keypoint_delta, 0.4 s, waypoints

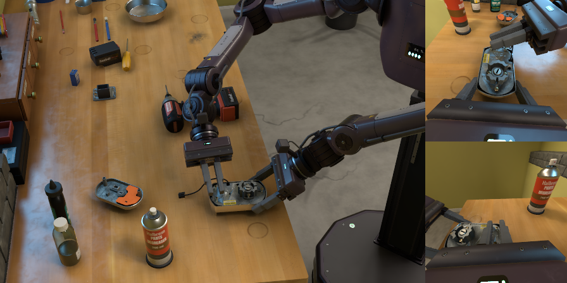R -21 1003 971, 18 39 -90, -98 0 -20, 15. L 73 1041 985, -76 64 -5, -6 0 100, 79. Camera 1070, -2 66 75, 100 3 0

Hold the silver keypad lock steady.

R490460540500500500500500500 L500501501497498520503498476
